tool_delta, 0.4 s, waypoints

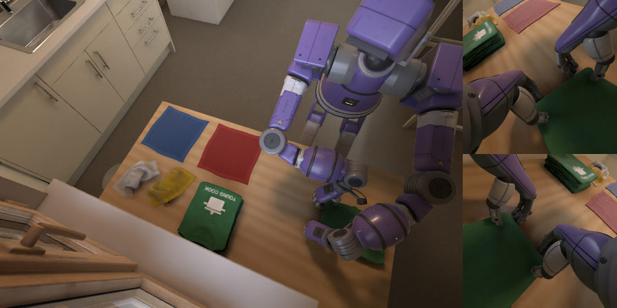R 309 973 234, 31 94 -14, -95 31 -4, 34, tips 15 22 124, 21 71 125, 4 71 126, -12 72 122. L 262 972 126, 34 94 -3, 80 -31 -52, 34, tips 15 -22 124, 21 -71 125, 4 -71 125, -13 -72 122. Base. Camera 1816, -7 90 44, 100 8 0

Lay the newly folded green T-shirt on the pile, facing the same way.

R500501505485500498501t500500500i500500500m500500500 L500500505515500502501t500500500i500500500m500500500r500500500 B500500500
